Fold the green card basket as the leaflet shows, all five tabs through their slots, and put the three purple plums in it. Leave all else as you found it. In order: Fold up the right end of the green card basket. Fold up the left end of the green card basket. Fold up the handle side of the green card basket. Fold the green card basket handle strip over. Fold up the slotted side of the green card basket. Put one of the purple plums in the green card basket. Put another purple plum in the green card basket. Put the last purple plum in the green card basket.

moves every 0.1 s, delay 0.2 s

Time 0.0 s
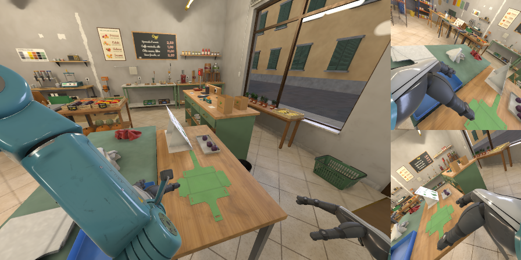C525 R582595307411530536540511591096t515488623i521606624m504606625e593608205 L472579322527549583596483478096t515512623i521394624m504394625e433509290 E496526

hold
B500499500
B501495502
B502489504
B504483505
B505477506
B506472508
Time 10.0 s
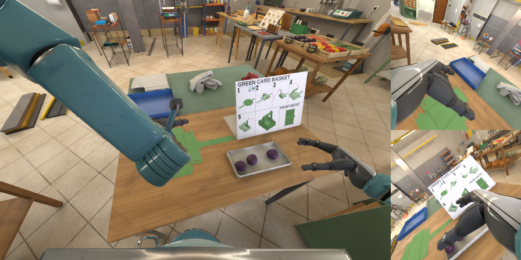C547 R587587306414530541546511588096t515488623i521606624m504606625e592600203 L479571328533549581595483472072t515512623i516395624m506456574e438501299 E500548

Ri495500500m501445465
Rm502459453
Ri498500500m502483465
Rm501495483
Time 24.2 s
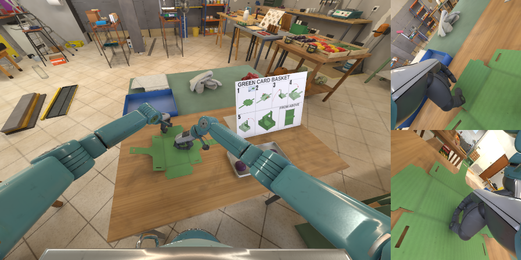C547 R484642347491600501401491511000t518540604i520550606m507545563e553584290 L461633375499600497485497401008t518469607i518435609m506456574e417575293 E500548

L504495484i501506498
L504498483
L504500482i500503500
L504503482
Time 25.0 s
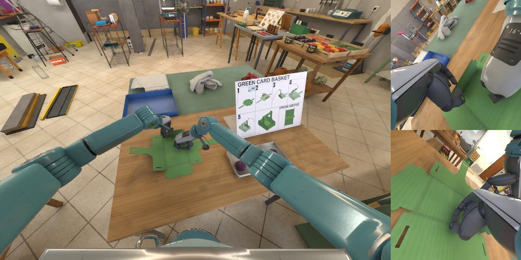C547 R484642347491600501401491511000t518540604i520550606m507545563e553584290 L465628362500600497485497401004t518468607i519442605m506456574e409577289 E500548

L502514486i498495503
L503513486i499497501e496504494
L503513487i499497501
L503514489
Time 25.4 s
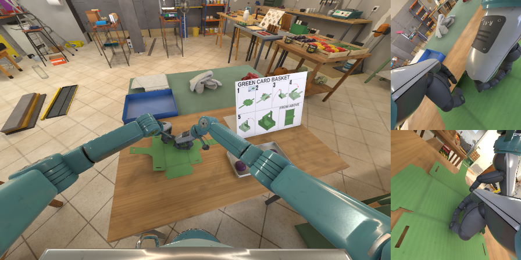C547 R484642347491600501401491511000t518540604i520550606m507545563e553584290 L466632356499600497485497401006t518468607i518438608m506456574e407580286 E500548

L502514492i499500500
L501511495
L500509497i500501499
hold
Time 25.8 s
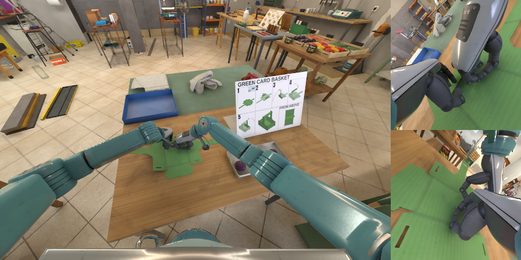C547 R484642347491600501401491511000t518540604i520550606m507545563e553584290 L467637351499600497485497401008t518469607i517436609m506456574e406582283 E500548

Li500502499
L500502501
hold
hold
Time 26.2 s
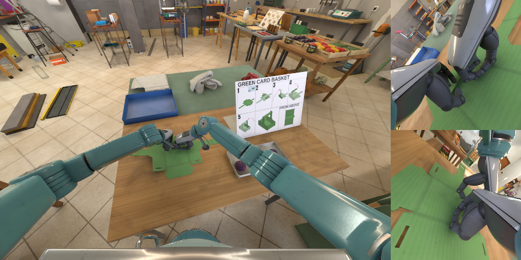C547 R484642347491600501401491511000t518540604i520550606m507545563e553584290 L467639351499600497485497401007t518469607i518436608m506456574e406583283 E500548

hold
hold
Li500501500
hold
hold
Li500501500
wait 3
Li500501500
hold
L499500501
L499494504
L498487508500499500500
L496481515
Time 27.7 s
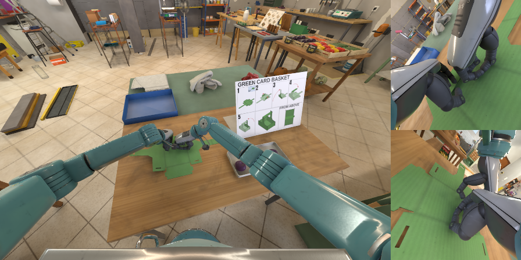C547 R484642347491600501401491511000t518540604i520550606m507545563e553584290 L467639351499600496485496401006t518469607i518438608m506456574e406583283 E500548

L495479521
L493482527
L493488529i500499500
L495499526
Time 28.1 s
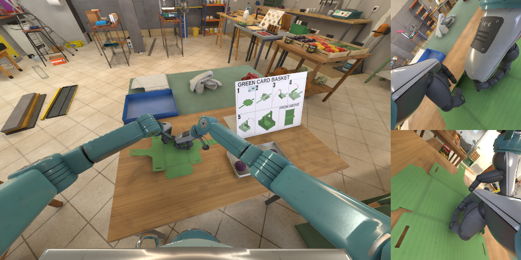C547 R484642347491600501401491511000t518540604i520550606m507545563e553584290 L466631357499600497486497401006t518469607i518438608m506456574e407579286 E500548

L497507521
L499508513
L499504508
L499501505
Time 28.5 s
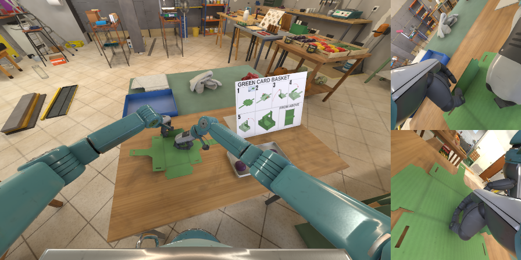C547 R484642347491600501401491511000t518540604i520550606m507545563e553584290 L464630367499600496485496401007t518468607i518437608m506456574e411577290 E500548

L499500504
L500497500
L501492495
L504485484502501500500e485497495
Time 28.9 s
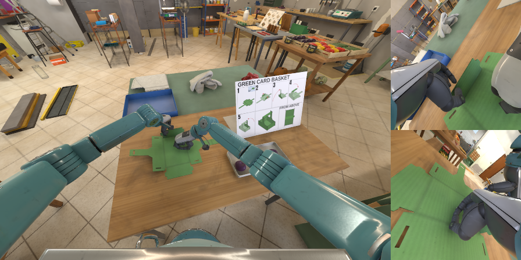C547 R484642347491600501401491511000t518540604i520550606m507545563e553584290 L464630368499600497485497401007t518469607i518437608m506456574e412577291 E500548

L507482474504503499500e479498490
L510486462507504498500
L512494453508504498500
L514499448508505498500
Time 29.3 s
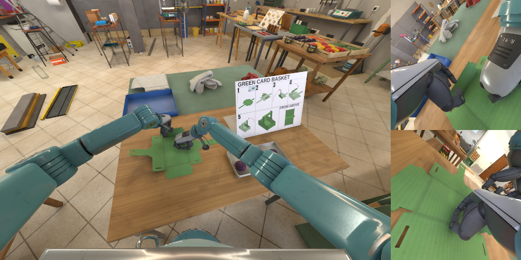C547 R484642347491600501401491511000t518540604i520550606m507545563e553584290 L466624360500600501483501401007t518469607i518437608m506456574e407576289 E500548

L514502449508505498500
L513506450507504499500e488513477
L512511452504502499500e493513479
L512518453502501499500e498516479
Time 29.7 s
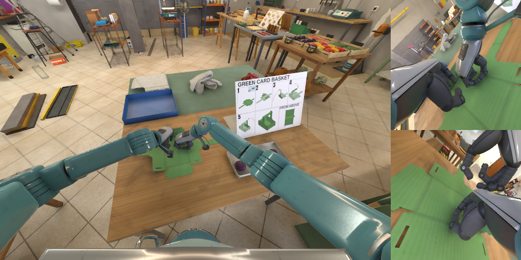C547 R484642347491600501401491511000t518540604i520550606m507545563e553584290 L472623339504599514477515404007t518469607i518437608m506456574e398581278 E500548

L511523454
L510526455
L509524459
L506516474
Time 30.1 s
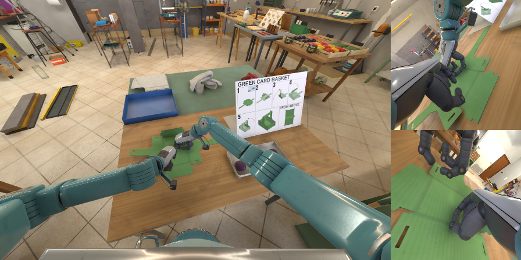C547 R484642347491600501401491511000t518540604i520550606m507545563e553584290 L476630319505598517476518405007t518469607i518437608m506456574e397587269 E500548

hold
hold
hold
L499509502
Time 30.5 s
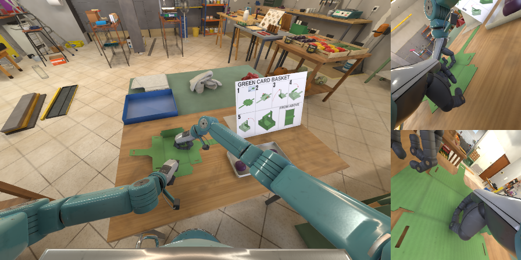C547 R484642347491600501401491511000t518540604i520550606m507545563e553584290 L478635310505598517476518405007t518469607i518437608m506456574e398593262 E500548

L499517502
L499517502
L499511502500501500500e500499501
L498506505
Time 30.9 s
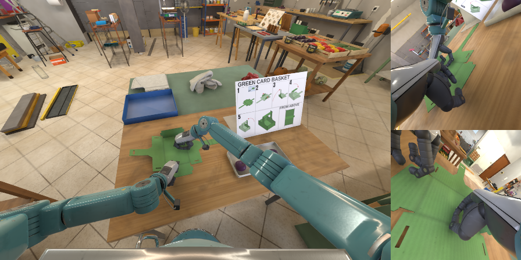C547 R484642347491600501401491511000t518540604i520550606m507545563e553584290 L478640311505598517476518405007t518469607i518437608m506456574e398593261 E500548

L497502509
Rt503519489 L497498509
Ri504483489 L497495508
L498490508t498498499
